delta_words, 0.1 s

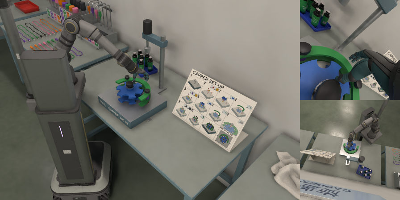R -53 907 1288, -1 100 0, 84 0 54, 67, tips 22 4 106, 20 84 105, 5 83 105. Base. Camera 1082, 1 63 77, 100 -1 0

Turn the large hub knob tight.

R left 25 down 2 near 23 tipaway 0 open 6t490494499i500500500m500500500 B500500500
